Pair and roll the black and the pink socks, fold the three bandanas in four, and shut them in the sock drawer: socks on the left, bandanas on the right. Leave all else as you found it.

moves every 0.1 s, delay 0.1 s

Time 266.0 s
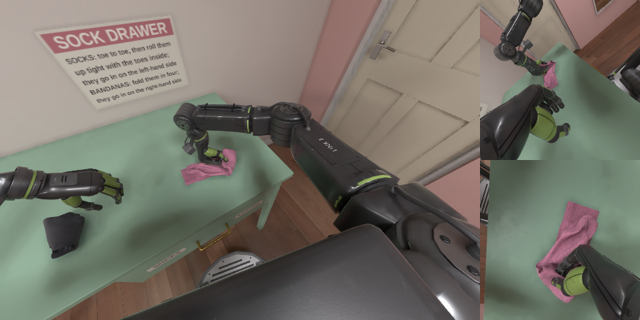C552 R486621349577563504437577496004t516535625i518554626m505554625r488547620l472550609e534561329 L410603297501600500413501451031t515476624i521430625m504430625r488430622l472427609e374572217 E482552

R502497499499501517500t499499500i503506500m499506500r500511501l500511500
R502498499499500517500t499497500i502504499m500505500r500509501l500507500
R502498499499500517500t499496500i501504499m500506500r500506500l500506500
R502498499499500517500i500504499m500503500
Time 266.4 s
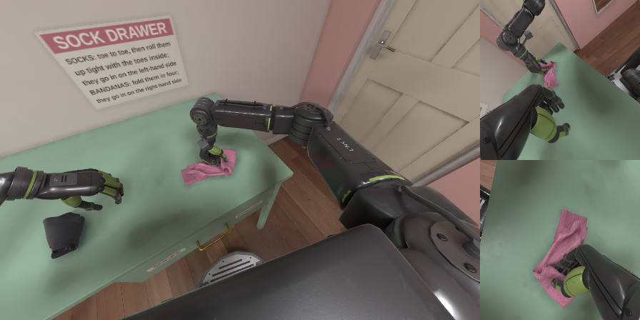C552 R486621348558581503419559496013t515533625i522561626m504560625r488560622l472561609e547563331 L410603297501600500413501451031t515476624i521430625m504430625r488430622l472427609e374572217 E482552

R502498500499500516500t499496500i500504500m500503500r500504500l500505500
R502499500499501515500t499497499i499502500
R501499500499501515500t499494499i499503500m500504500r500505500l500505500
R501499499499500513500t500495499
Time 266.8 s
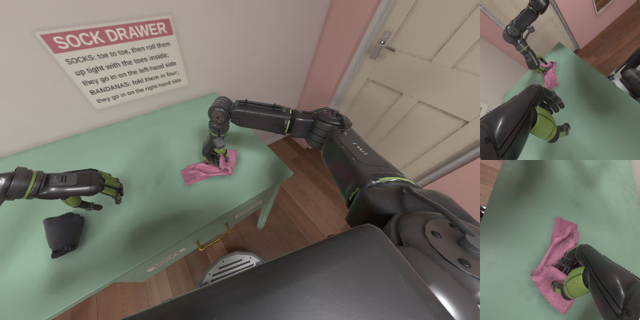C552 R485621348540592502409540496020t515529624i521565625m504564625r488564621l472566609e560567330 L410603297501600500413501451031t515476624i521430625m504430625r488430622l472427609e373572217 E482552

R501499499499500512500t500493500i500505500m500505500r500505500l500505500
R500500499499500511500t501495500
R500500500499500511500t501493500i500505500m500505500r500505500l500505500
R500499500499500511500l500504500e514505495
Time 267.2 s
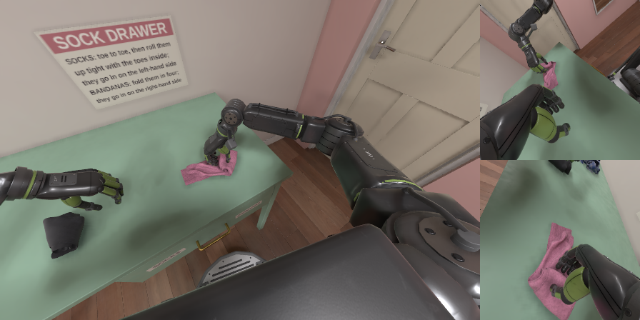C552 R484622348520598501402520495033t515521624i521569625m504569625r488570622l472571609e568571328 L410603297501600500413501451031t515476624i521430625m504430625r488430622l472427609e373572217 E482552

R501499499499500510500t500493500i500505500m500505500r500505500l500505500
R500496499500500509500l500504500
R500493499500500507500t500495500i500504500m500504500r500504500l500504500
R500487500500500504500
